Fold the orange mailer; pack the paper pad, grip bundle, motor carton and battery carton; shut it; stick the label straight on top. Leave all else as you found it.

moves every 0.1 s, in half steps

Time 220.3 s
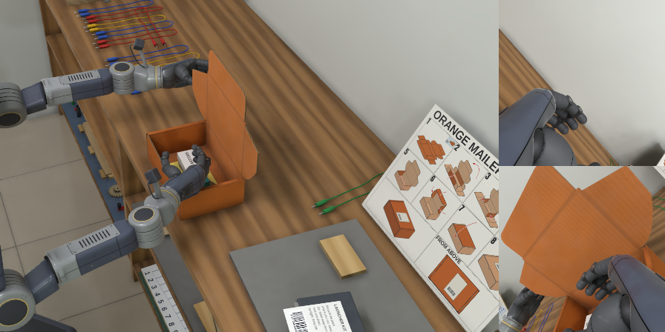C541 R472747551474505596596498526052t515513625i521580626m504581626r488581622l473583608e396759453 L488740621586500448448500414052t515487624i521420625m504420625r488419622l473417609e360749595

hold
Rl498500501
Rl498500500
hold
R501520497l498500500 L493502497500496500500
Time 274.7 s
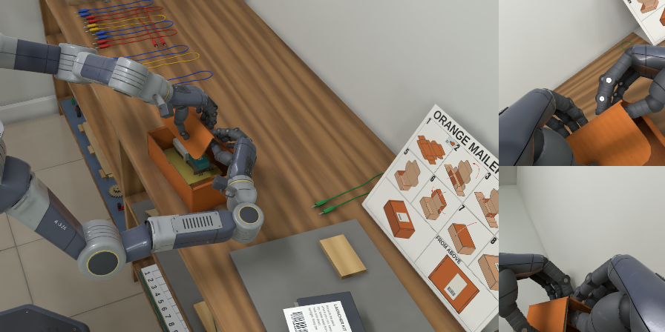C541 R492735552437511577560444557002t514535624i522551624m502553622r488554620l472553608e438744473 L482736559520597512417523450046t513487625i521426625m504426625r488428622l472428609e405719599

R487508494 L486522490506500487500
hold
Lt503497500i500502500
Lt503494500i500503500
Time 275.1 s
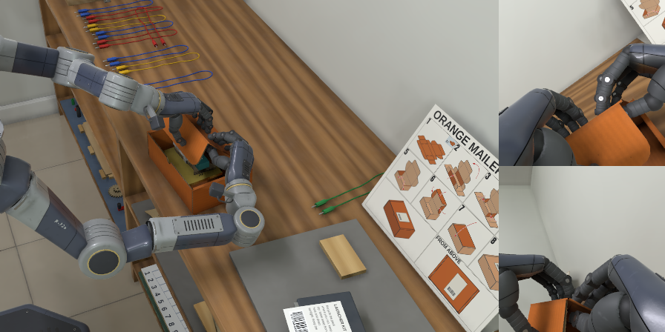C541 R490736551436513576555439557002t514535624i522550624m502553622r488554620l472553608e438744473 L480738558525596515418529451047t513487624i521425625m504425626r488428622l472428609e404722599

R494502499501498497500 L495508496502500496500m500502500
R487510494504496488500 L486520493507500488500
R480518491506494480500 L479530490510500482500t502496500
R479520490506494480500 L482532490508502483500t502497500i500501500
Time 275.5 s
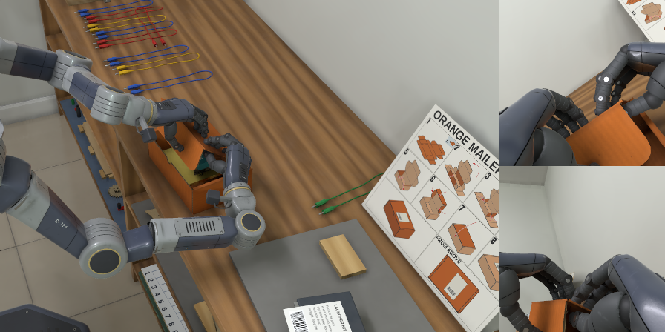C541 R488739549436517575546431555002t514535624i522550624m502553622r488554620l472553608e438743474 L478741557533592521421539453046t514487624i521425626m504426626r488428622l472428609e401725599

R483518492505496482500t507535483i498486493 L486528493505502490500t501498500m500501500
R486516493505496485500 L490526495502500492500
R487516494503494486500 L491524494503500493500
R490516495503494486500t508536482i499487494 L492524495505500492500t501493500e491508501
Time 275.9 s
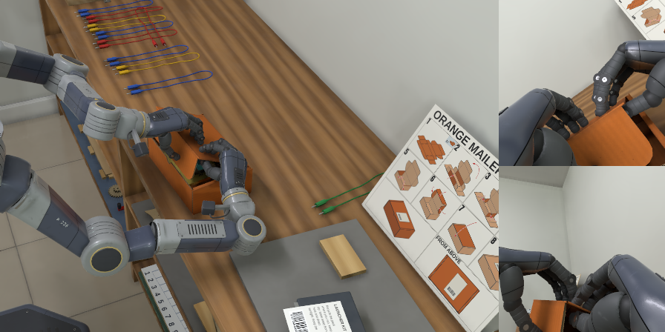C541 R485743548437522574536423553003t514534624i520550624m502554622r488554620l472553608e439742474 L476746556539589524423546455049t513490624i521425626m504425626r488428622l472428609e399728599

R490516495503496486500 L492524495503500491500t502490499i500503499m500502499e492508503
R490518495503496486500i501489495l499500501 L493524497503500491500
R491516497501496487500 L493522497505500492500t501490499
R494508499 L497512499501500494500i500502500
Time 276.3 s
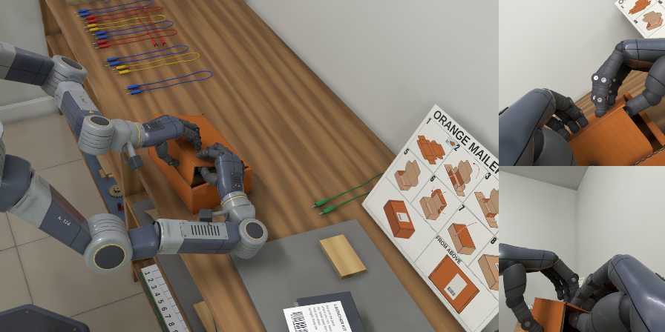C541 R484747547438526574526418551003t514534624i521550624m502554622r488554620l471554609e441741475 L475750555545585527427552457047t514488624i521426625m504425625r488428622l472428609e397730599

Ri500488494l500498500
hold
hold
Rt505524490i497492496m502490495r500498499
R497500499t501506498i498498499m501498499r500499500l499500500 Lt500492500
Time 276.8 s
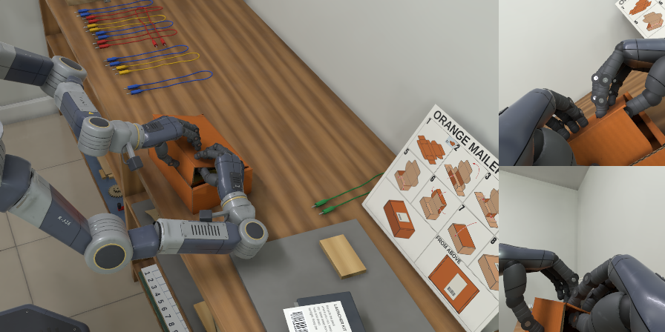C541 R484747547438526574526418551003t514534624i524549623m503554622r488554620l471553609e441741475 L475750555545585527427553457047t514488624i521426625m504425625r488428622l472428609e397730599

Rt500499500i500502500m500501500r500501500l500501500 L500502500
Rt500498500i500503500m499503500r500503500l500503500
Rt501498499i501504500m499505500r500504500l499503500 Lt499491499
Rt501496500i500508501m499507501r500506500l499508500 Lt499492499
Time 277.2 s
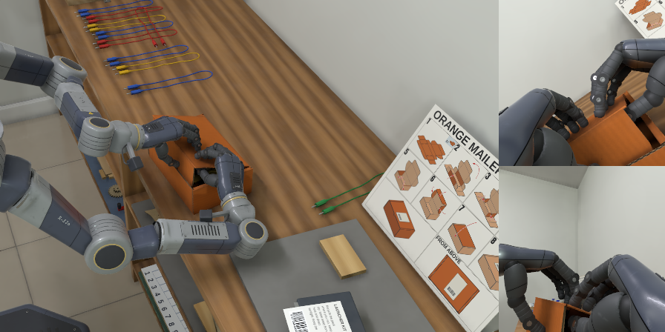C541 R484747547438527573526419552010t513529625i523552623m502556622r488557620l471556610e441741475 L475750555545585527427552457046t514487625i521426625m504425625r488428622l472428609e397730599

Rt502491500i500516502m500511502r500509501l500518500 Lt499494499
Rt503493500i499515502m500511503r500507501l501515499 Li500501500
Rt503495499i498511501m501508502r500507501l500509499 Lt500496500
Rm502504501r500506501l501503500 Lt500494500
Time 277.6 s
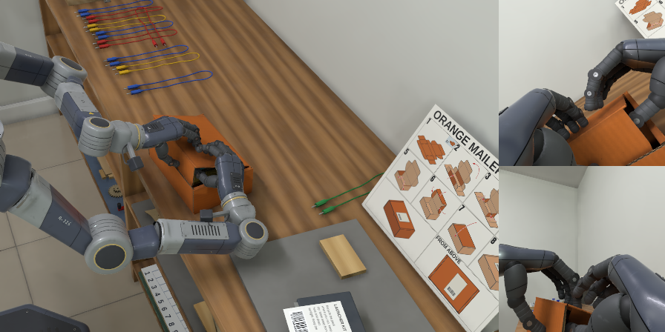C541 R484747547437527573526419552033t514520624i522568625m502568625r488566621l472572609e441741475 L475750555545585527427552456047t513487624i521426625m504425625r488428622l472428609e397730599

Rt502501499l501501500 Li500502500
Rt502503500 Lt499492499
Rt501504500
Rt501505500
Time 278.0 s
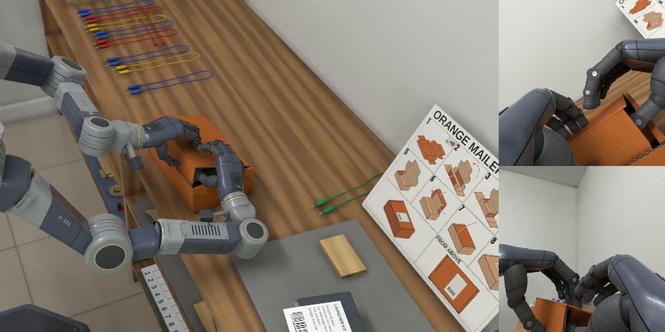C541 R484747547437527573526419552035t515520624i521570625m504570625r488570622l473573609e441741475 L475750555545585527427552456046t513487624i521425625m504425625r488428622l472428609e397730599

R499498498t501505500 Lt499494500
R504500488t501506500
R512502478
R517502470t501505500
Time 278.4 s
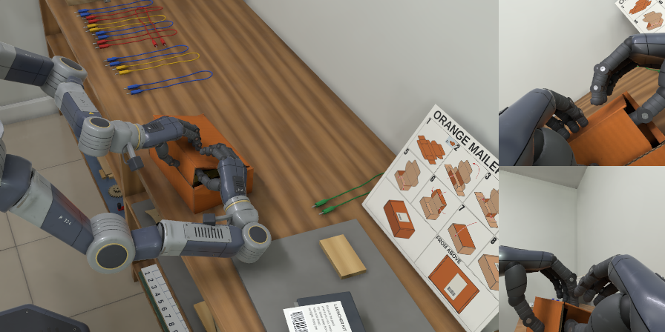C541 R486748544437527573526419552031t516524624i521570625m504570625r488570622l473573609e442740474 L475750555545585527427552456047t513487624i521425625m504425625r488428622l472428609e397730599

R519502464 Lt500495500
R524500456t500501500 Li500502500
R524492449t499498500 Lt500496500i500501500
R514470441
